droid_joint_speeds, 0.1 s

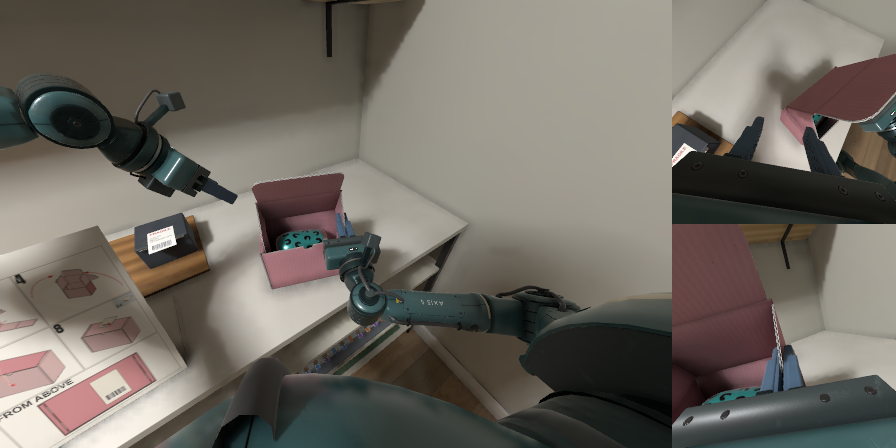R joints 31 39 -70 121 -54 -76 90, 500 -143 977, 99 -7 12, -7 -100 -4, 3. L joints 123 42 -115 105 105 -47 6, 524 97 1083, 41 -43 -80, -79 -61 -7, 55. Torso joints 384. Base. Head -15 41. Camera 110 -22 1320, 72 -20 -66, -27 -96 0

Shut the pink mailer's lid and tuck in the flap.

[0.00, 0.00, 0.00, 0.00, 0.00, 0.00, 0.00, 0.97, -0.33, -0.68, 0.47, -1.31, 0.86, -1.09, -1.50, 0.37, -0.001, 0.000, 0.000, 0.00, 0.00, 0.00]
